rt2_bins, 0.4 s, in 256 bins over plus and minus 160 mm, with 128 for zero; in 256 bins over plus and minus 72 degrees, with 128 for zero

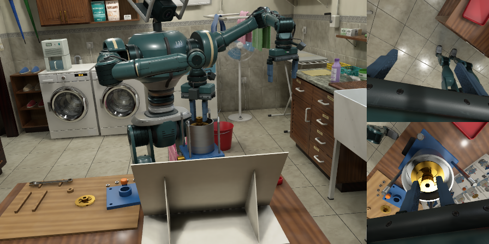R 481 -22 1095, -1 1 -100, 75 66 0, 31. L 395 406 1168, 0 0 -100, 0 -100 0, 110. Base. Camera 1488 -484 1463, -88 35 -33, 39 92 -6

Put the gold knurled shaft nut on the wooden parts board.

0 128 128 128 128 128 151 254 128 128 128 128 128 128 0 128 128 128
